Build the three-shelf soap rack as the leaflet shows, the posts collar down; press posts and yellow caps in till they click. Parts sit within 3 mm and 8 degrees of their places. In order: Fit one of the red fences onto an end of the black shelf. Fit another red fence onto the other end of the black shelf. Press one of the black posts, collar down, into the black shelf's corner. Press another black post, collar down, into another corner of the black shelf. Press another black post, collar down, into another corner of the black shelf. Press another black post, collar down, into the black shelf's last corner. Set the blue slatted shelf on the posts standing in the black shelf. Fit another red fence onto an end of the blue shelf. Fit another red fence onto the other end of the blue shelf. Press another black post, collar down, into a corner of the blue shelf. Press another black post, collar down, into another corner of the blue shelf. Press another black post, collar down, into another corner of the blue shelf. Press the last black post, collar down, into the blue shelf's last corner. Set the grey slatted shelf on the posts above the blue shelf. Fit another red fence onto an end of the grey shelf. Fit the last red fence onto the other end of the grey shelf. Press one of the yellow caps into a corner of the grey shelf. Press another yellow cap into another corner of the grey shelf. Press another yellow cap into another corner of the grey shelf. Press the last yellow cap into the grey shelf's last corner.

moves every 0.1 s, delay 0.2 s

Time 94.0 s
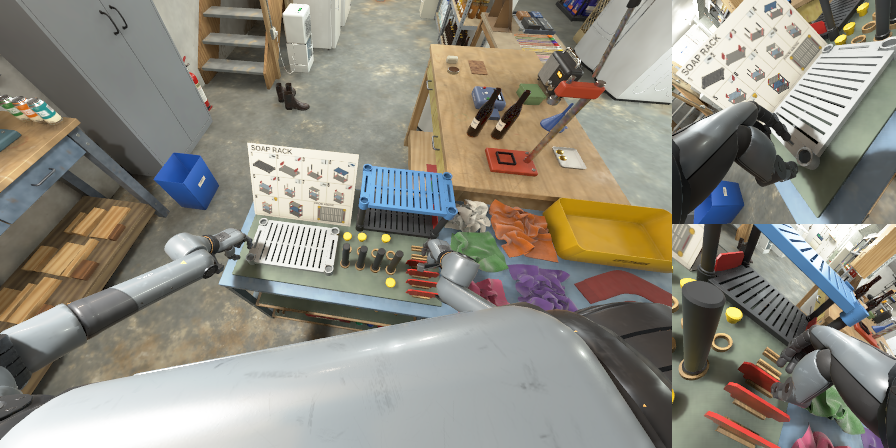C559 R580690333501600500515500599025t516526623i525567625m506567624r487540567e605598236 L416687337500600500451500413019t516478623i526429625m506456575r487460566e382585248 E490559

hold
hold
hold
R499504499t500505500i499495500m500495500
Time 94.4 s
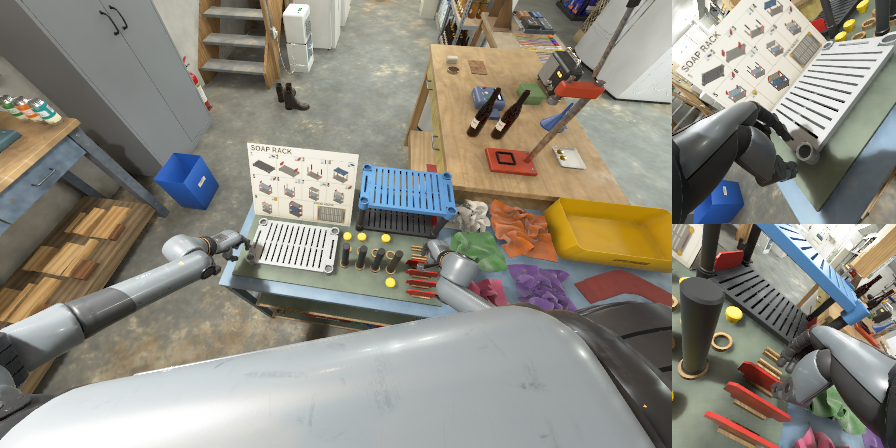C558 R580691333500600500515500599025t516526623i525567625m506567624r487540567e605598236 L415687337500600500451500413019t516478623i526429625m506456575r487460566e382585249 E490559

R498508499500499501500
R498511499i499494500m500495500
R498512499t500504500i499494500m500495500
R499510500t500504500i499494500m500495500
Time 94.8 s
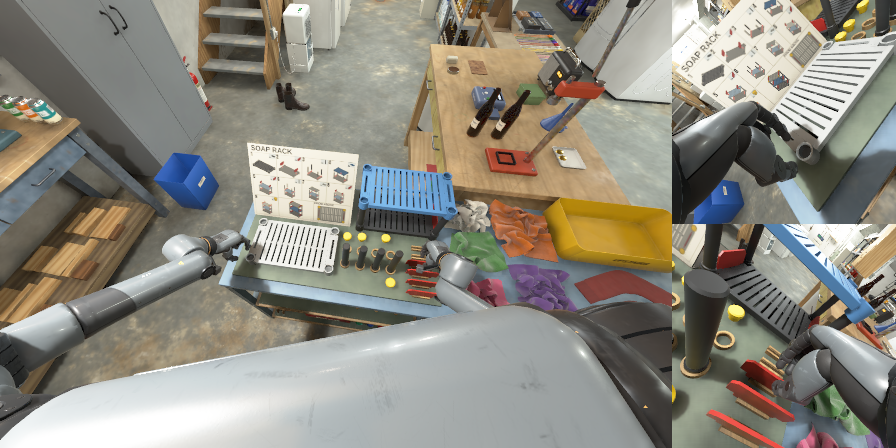C558 R579694332500600500514500599015t517531623i525562625m506563624r487540567e604599236 L415687337500600500451500413019t516478623i526429625m506456575r487460566e382585249 E490559

R500507500t500504500i499494500m500495500
R500504500t500504500i499494500m500495500
R500502500t500504500i500495499m500495500
Rt500504500m500495500
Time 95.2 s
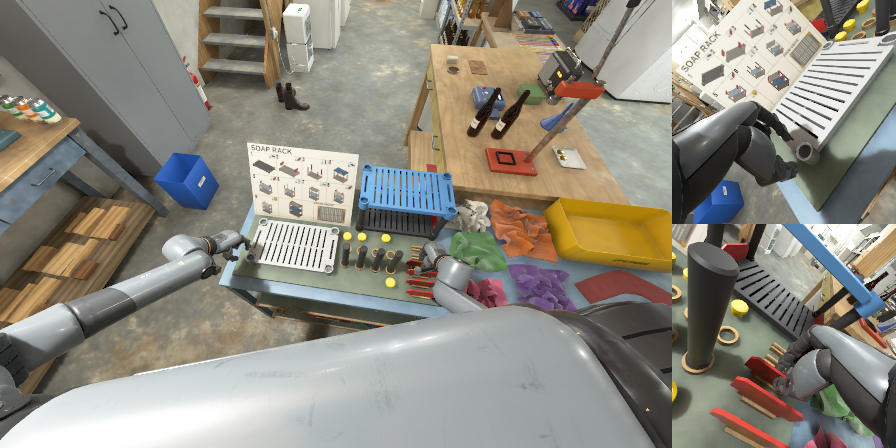C559 R579697332500600500514500599004t517535624i524555625m506556625r487540567e602602237 L415687337500600500451500413019t516478623i526429625m506456575r487460566e382585248 E490559

Rt501506498i500495498m500498498r500500499
Rt502514495i499492497m500496497r500500497
Rt503519492i499489496m500493495
R500499500t502518493r500500497
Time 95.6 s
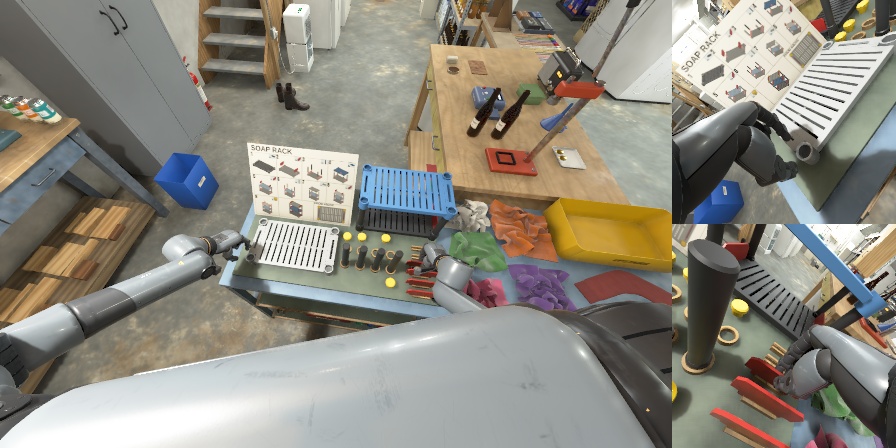C558 R579697332500600500514500599000t517537623i524553625m506554624r487540565e601602237 L415687337500600500451500413019t516478623i526429625m506456575r487460566e382585249 E490559

R500494500i499488495m500492496r500500497
R500488500r500500497
R500478500r500500497
R500469501500501500500
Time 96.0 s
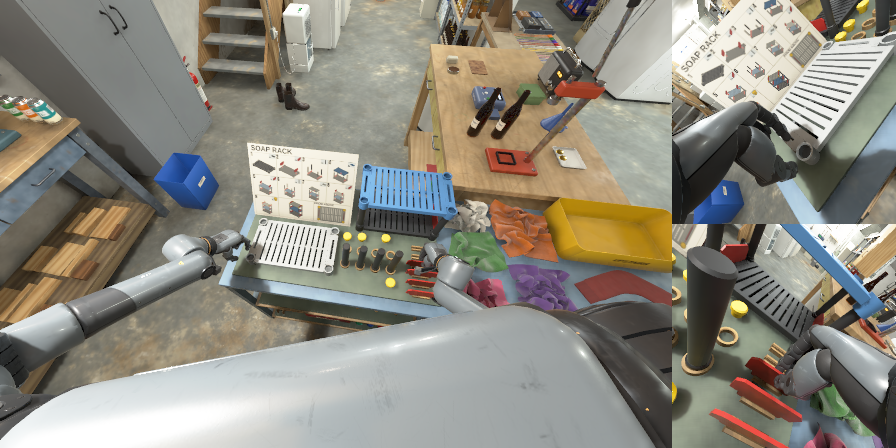C559 R579694332500600500515500599000t516538623i524553625m506553624r487540561e603600236 L415687337500600500451500413019t516478623i526429625m506456575r487460566e382585248 E490559

R500467502500506500500t503518493i499489496r500501497e512486498
R500468503500512500500e506493497
R500465505500516499500e500499496
R500461506500518499500r500501499e497502497
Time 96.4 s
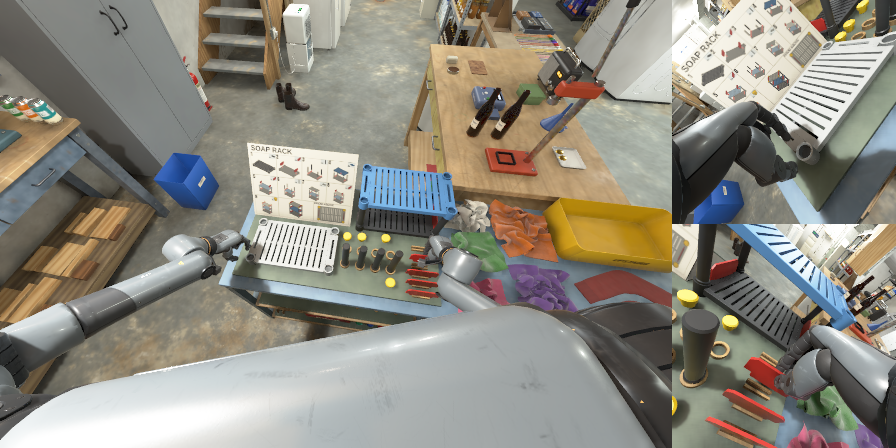C558 R579681333499600500524500597000t516538623i524553625m506553624r487541558e607595235 L415687337500600500451500413019t516478623i526429625m506456575r487460566e382585249 E490559

R500460508500519499500e496505501
R501461510501519499500e495508506
R503464513501519499500
R505467515500518499500
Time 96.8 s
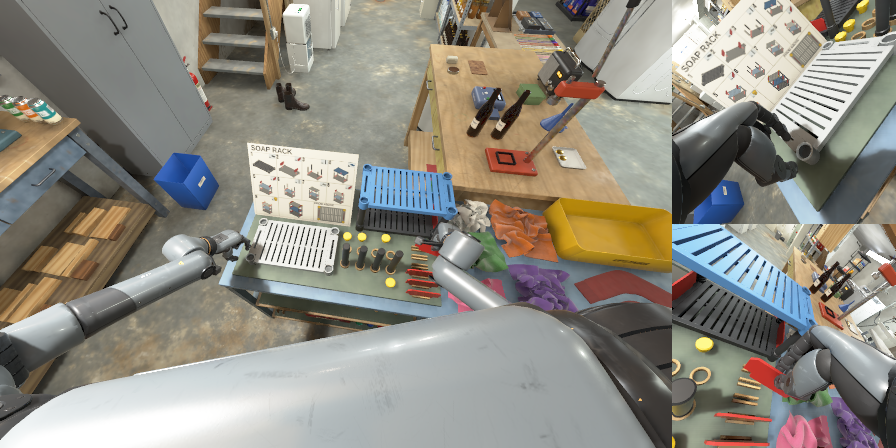C558 R579664337501600501549499587000t516538623i524553625m506553624r487542557e606597235 L415687337500600500451500413019t516478623i526429625m506456575r487460566e382585249 E490559

R506471517500518500500
R507475519500518500500
R508481520500517499500
R509485520500517499500
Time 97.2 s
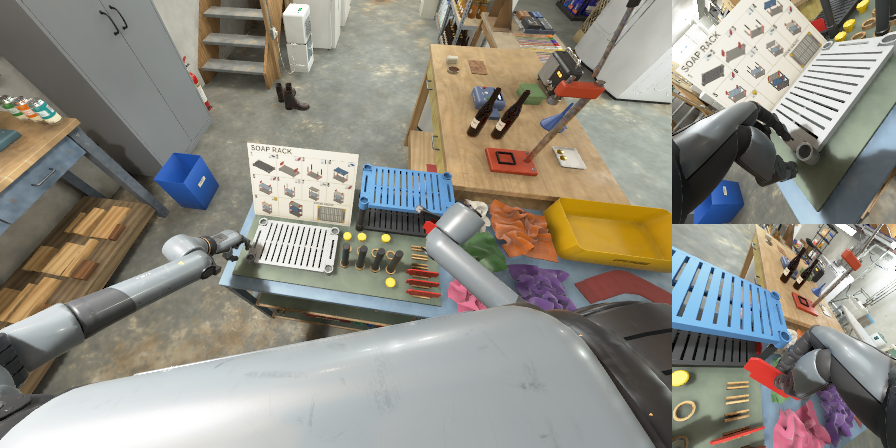C558 R582651344501600501571499570000t516538623i524553625m506553624r487542557e601603242 L415687337500600500451500413019t516478623i526429625m506456575r487460566e382585249 E490559

R509487522500518499500e488510532
R510489524501519499500e488508535
R513492526501518499500
R514494529500518499500
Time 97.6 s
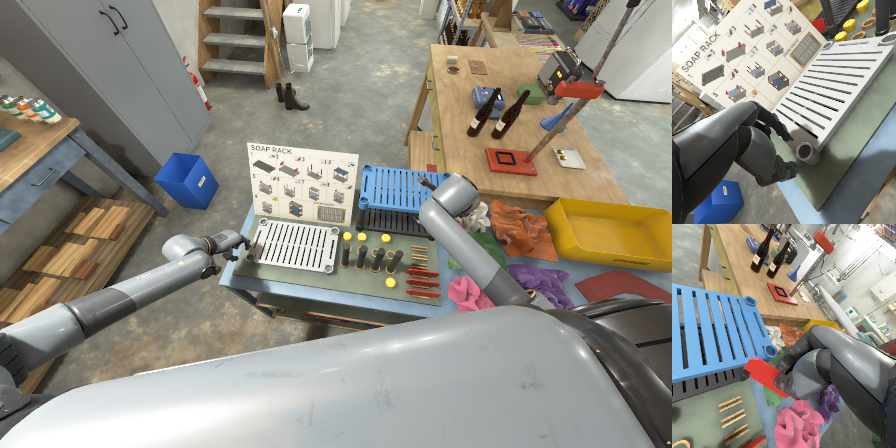C558 R586645353502600501588497548000t516538623i524553625m506553624r487542557e596608256 L415687337500600500451500413019t516478623i526429625m506456575r487460566e382585249 E490559

R515496531500518499500
R516498533501518499500
R517498533501518499500i499488495m500493497r500501499
R516498533501518499500
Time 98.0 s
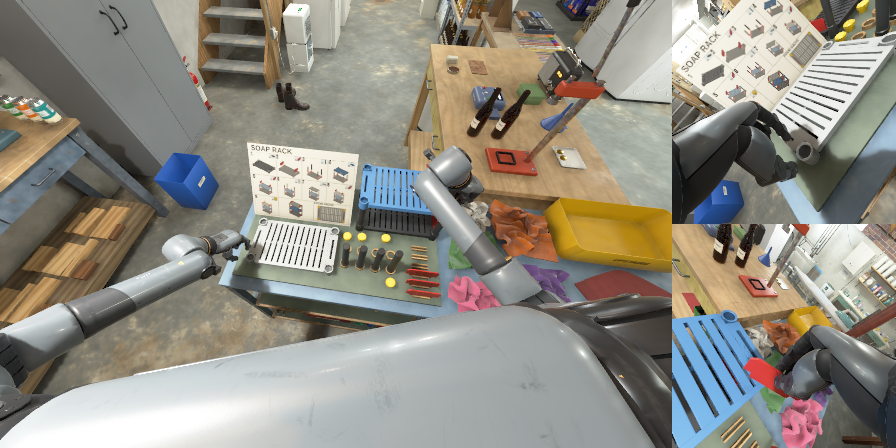C559 R593643367504600501597496522000t516538623i524553625m506553624r487542557e588608274 L415687337500600500451500413019t516478623i526429625m506456575r487460566e382585248 E490559

R516498531501517499500
R514499529501515499500
R511501522501512499500
R507503514501508499500
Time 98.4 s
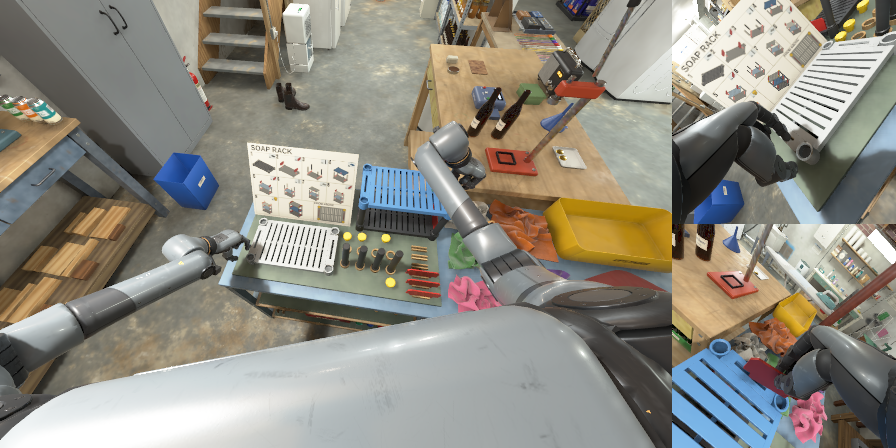C559 R600643381505600500600495496000t516538623i524553625m506554624r486543556e581603291 L415687337500600500451500413019t516478623i526429625m506456575r487460566e382585248 E490559

R503506506501504500500 L500500499
R501507502
R501506501
R501504500
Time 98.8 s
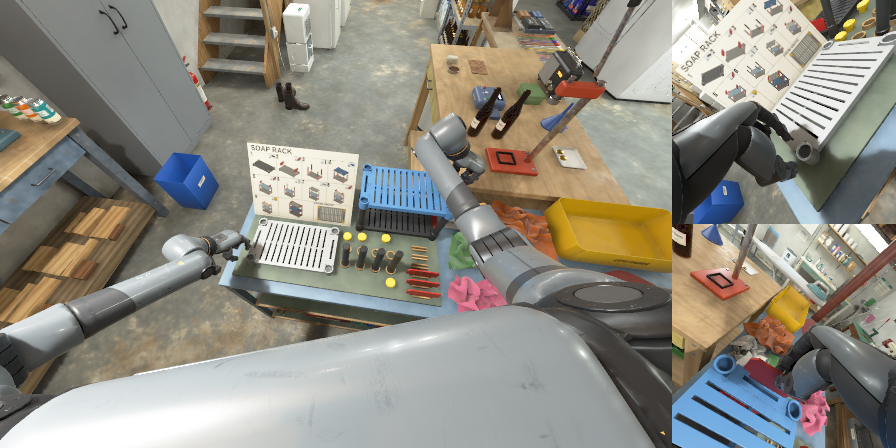C558 R602645385505600500599495488000t516538623i524553625m506554624r486543556e578601297 L415687337500600500451500413019t516478623i526429625m506456575r487460566e382585248 E490559

R500502500
hold
hold
hold
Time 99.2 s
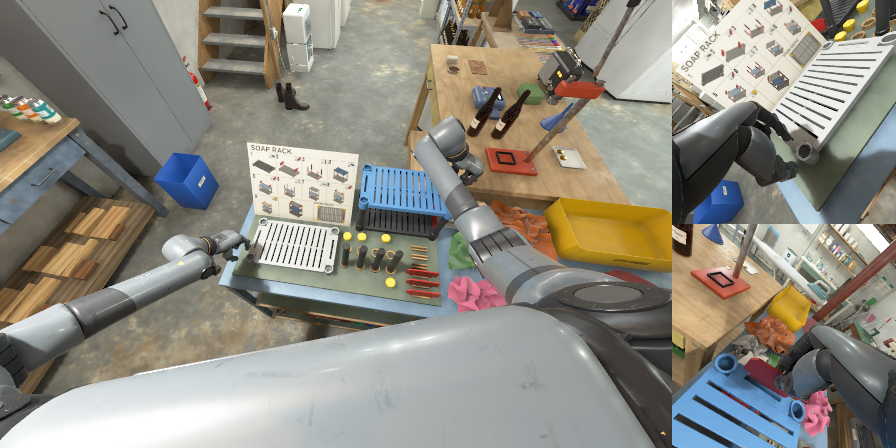C559 R602646385505600501599495488000t516538623i524553625m506554624r486543556e577601297 L415687337500600500451500413019t516478623i526429625m506456575r487460566e382585248 E490559

R500501500500501499500
R499503500500503499500
R498505501501503499500
R498507501501502499500
R499509500
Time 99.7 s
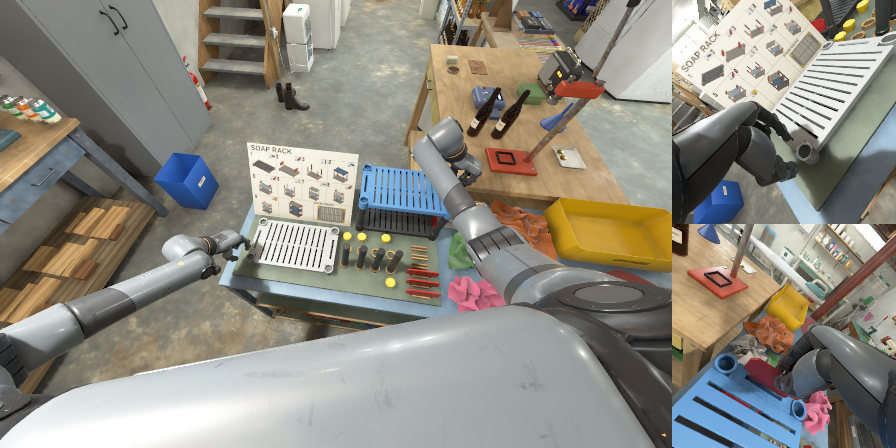C559 R602647385506600501599494485000t516538623i524553625m506554624r486543556e576601298 L415687337500600500451500413019t516478623i526429625m506456575r487460566e382585248 E490559

R500510500500501500500
R500509500
R500507500
R500504500
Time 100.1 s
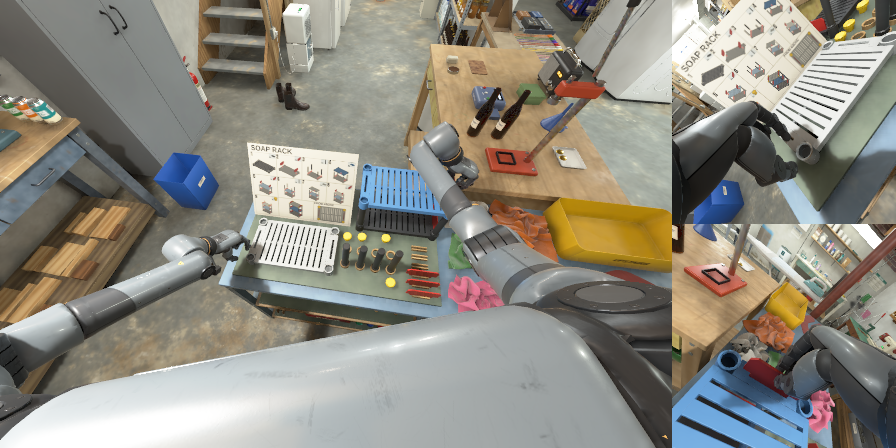C558 R601651386507600501598494483000t516538623i524553625m506554624r486543556e575601298 L415687337500600500451500413019t516478623i526429625m506456575r487460566e382585248 E490559

hold
hold
Rt502514495i499491496m500495497
R500500500t501505499i500497499m500498499
Rt500499500i500501500m500501500
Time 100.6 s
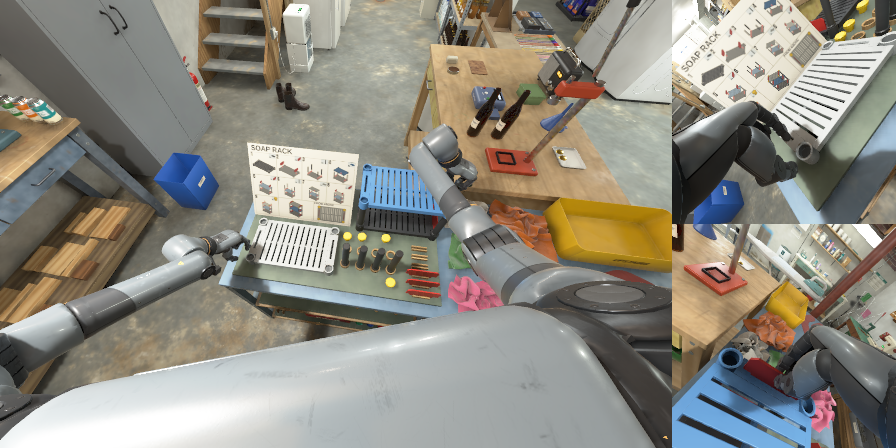C558 R601652386507600501598494483000t516538623i524553625m506554624r486543556e575601298 L415687337500600500451500413019t516478623i526429625m506456575r487460566e382585248 E490559

R500499500t500499500i500501500m500501500
R500494500t500498500i500502500m500502500
R501487499t500498500i500502500m500502500e507498499
R500479498t500495500i501507500m500506500r500499502
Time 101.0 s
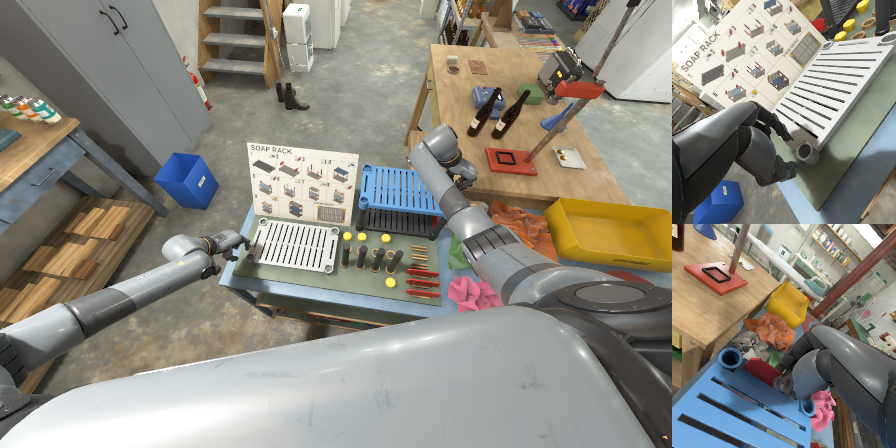C559 R601651386507600501598494483003t516535623i524555625m506556624r486543556e575601298 L415687337500600500451500413019t516478623i526429625m506456575r487460566e382585248 E490559

R499476496500499500500t500490500i501513499m500511500r500499505
R497483493500494501500t500492500r500499505
R495493490499489501500i501506500r500499505
R492498486499485500500r500499505
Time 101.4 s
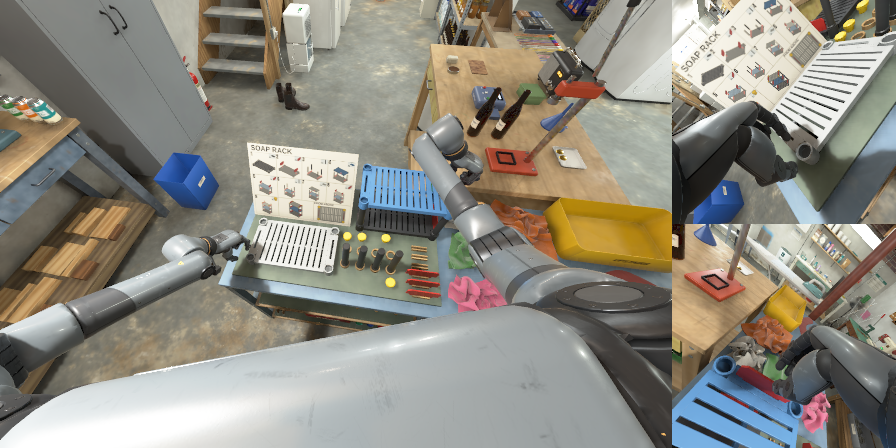C559 R601643384506600502599494487022t516527623i525566624m506565624r487542560e579601296 L415687337500600500451500413019t516478623i526429625m506456575r487460566e382585248 E490559

R491498483499483500500t501500500r500499505
R490499481499482501500
R489499480499482501500
R489501479499481501500e518503468
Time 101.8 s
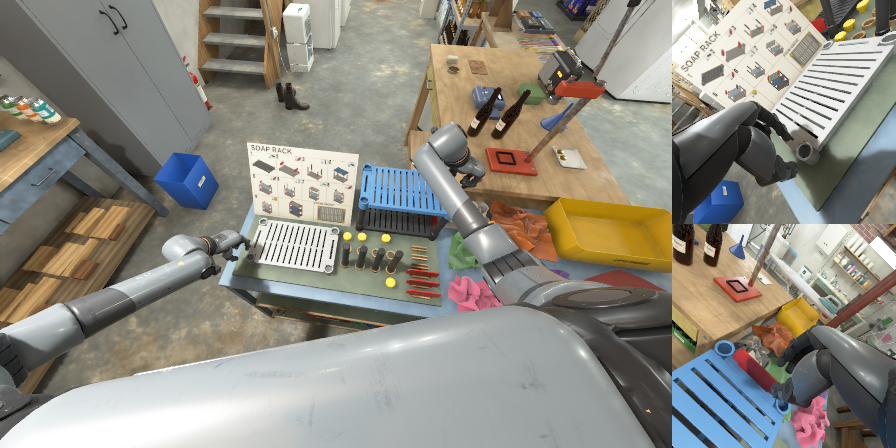C559 R596642377505600502599495512025t517526623i525568625m506567624r487540566e585606284 L415687337500600500451500413019t516478623i526429625m506456575r487460566e382585248 E490559

R490503479499481501500e519501468
R490507478499482501500e517501467
R490510477499482501500
R490513476500481501500
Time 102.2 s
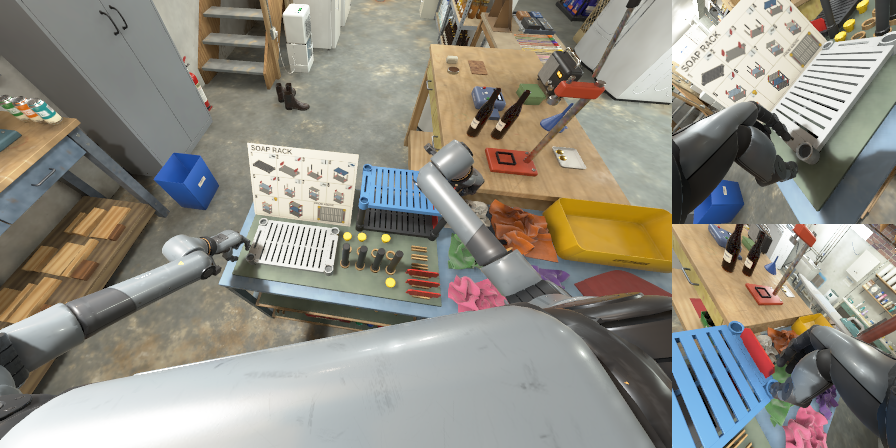C558 R592644368504600502592496540025t517526623i525568625m506567624r487540567e593607270 L415687337500600500451500413019t516478623i526429625m506456575r487460566e382585249 E490559

R490516476500481501500
R491519474499481500500
R492521474499482500500
R491525473499482501500
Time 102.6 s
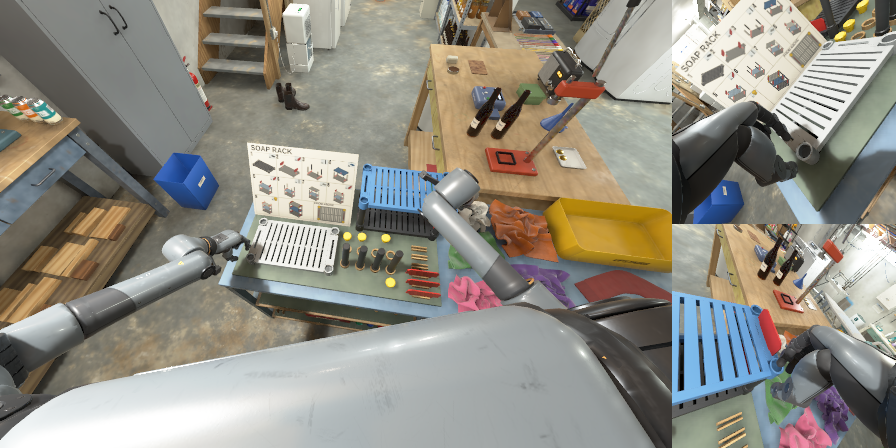C558 R587652355503600502574497568025t517526623i525568625m506567624r487540567e599605254 L415687337500600500451500413019t516478623i526429625m506456575r487460566e382585249 E490559

R491528472499482501500e513486469
R492531471499481501500
R492534470499481501500
R492536470500482501500
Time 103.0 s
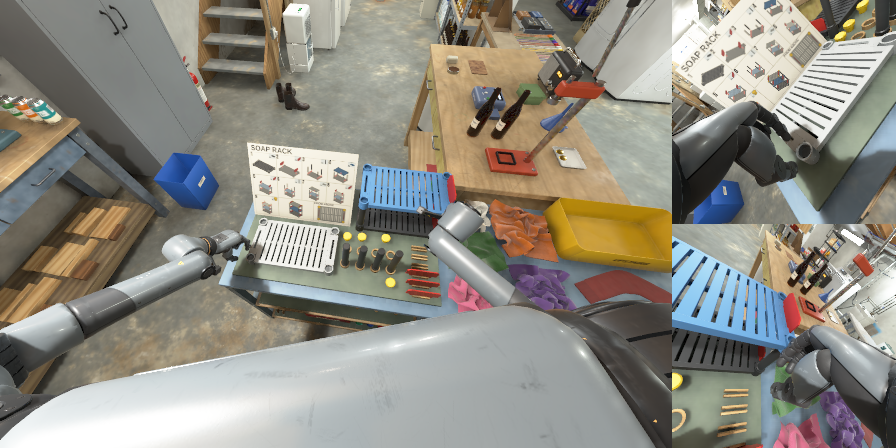C559 R583663344502600501554498584025t517526623i525568625m506567624r487540567e604600240 L415687337500600500451500413019t516478623i526429625m506456575r487460566e382585248 E490559

R491537469500482501500
R492535470499482501500
R493533473499483501500
R495527479499487501500
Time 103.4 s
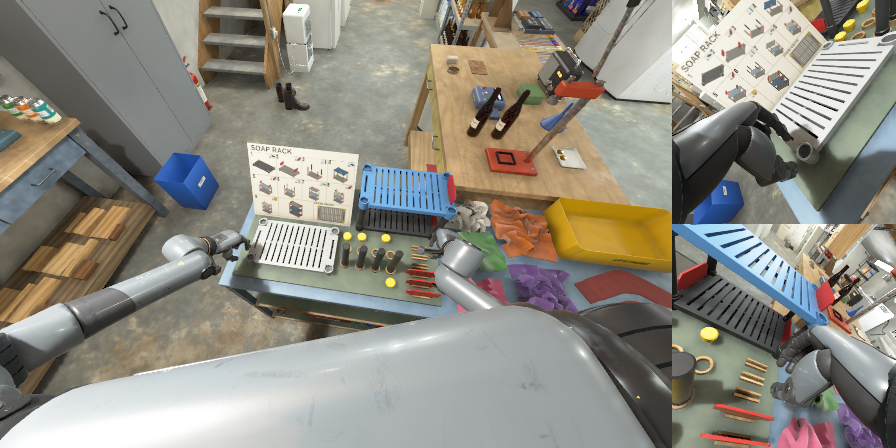C558 R579678331501600500529500596025t517526623i525568625m506567624r487540567e606595231 L415687337500600500451500413019t516478623i526429625m506456575r487460566e382585249 E490559

R496522485500491501500e500498497
R498516492500495500500e499501500
R499512497500498500500
R499507500
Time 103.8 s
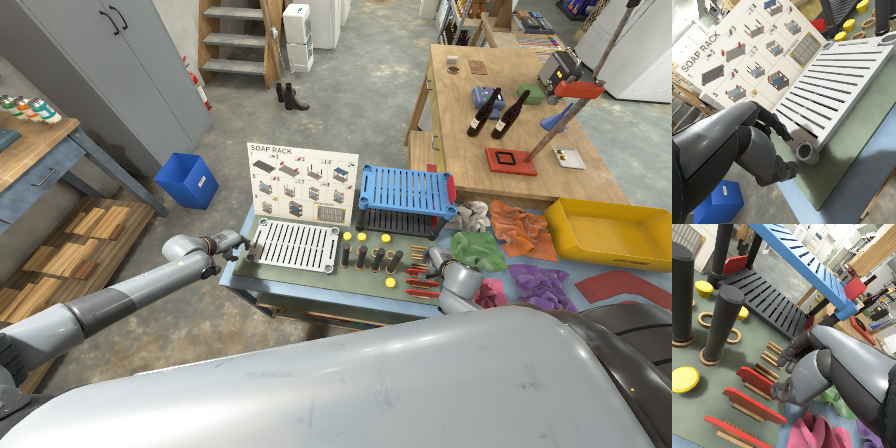C558 R578689324500600500514500599025t517526623i525568625m506567624r487540567e605595229 L415687337500600500451500413019t516478623i526429625m506456575r487460566e382585248 E490559

R500504500
hold
hold
hold
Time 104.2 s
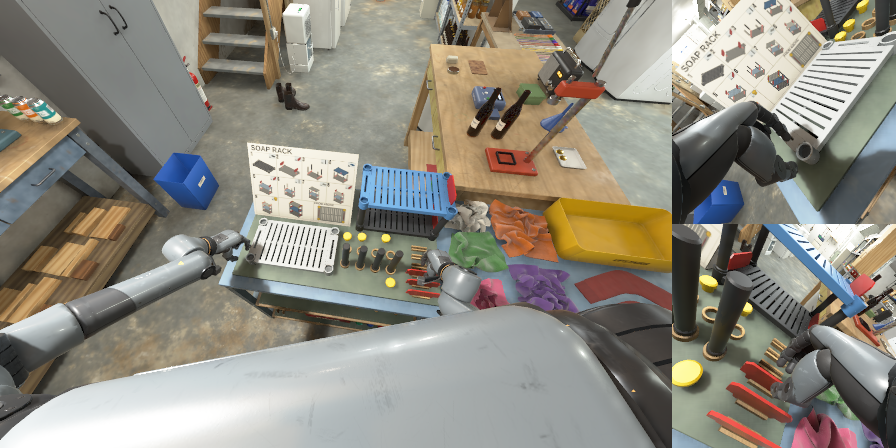C558 R578691323500600500514500599025t517526623i525568625m506567624r487540567e604596228 L415687337500600500451500413019t516478623i526429625m506456575r487460566e382585248 E490559

R500504500t500505500i499494500m500495500
R500509500
R499512500i499494500m500495500
R499512499t500504500i499494500m500495500
R500511499i499494499m500495500
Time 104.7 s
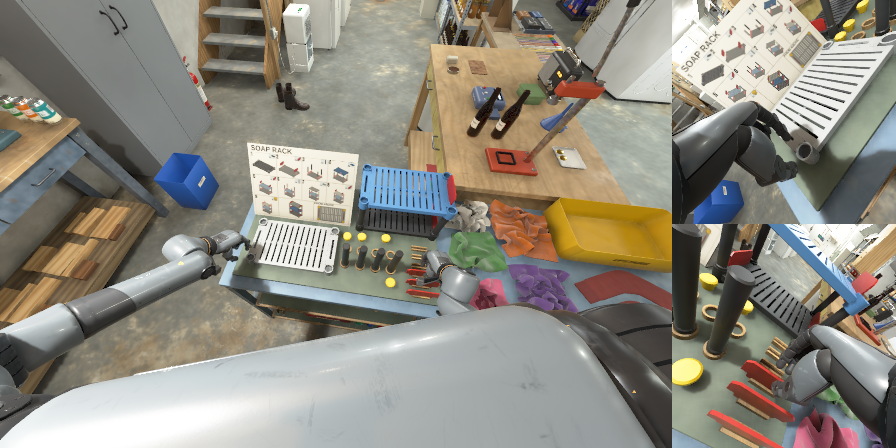C558 R578693324500600500514500599016t517530623i525562625m506563624r487540567e602598229 L415687337500600500451500413019t516478623i526429625m506456575r487460566e382585248 E490559

R500508500t500504500i499493499m500495500
R500505500t500504500i499494500m500495500
Rt500504500m500495500
Rt500502500i500499500m500495500
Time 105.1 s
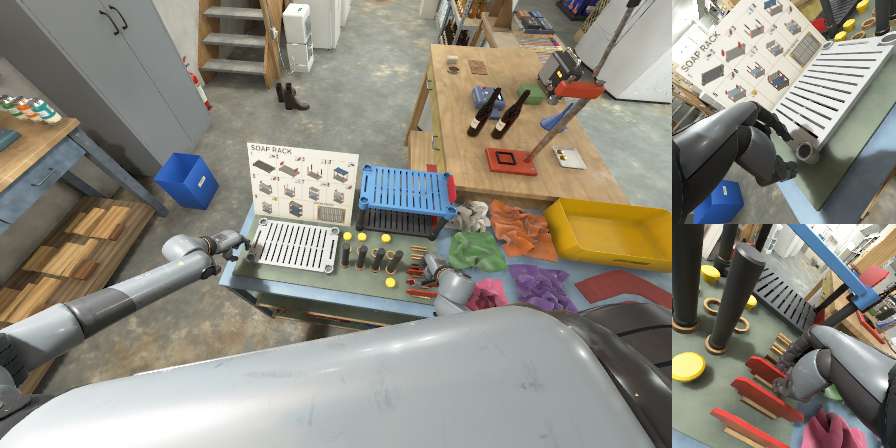C558 R577698323500600500514500599005t517534623i524555624m506557625r487540567e600600229 L415687337500600500451500413019t516478623i526429625m506456575r487460566e382585248 E490559

Rt500506498i500496498m500498498r500500499
Rt501514495i499493497m500496497r500500497
Rt502519493i499490496m500494496
R500499500m500493496r500500497
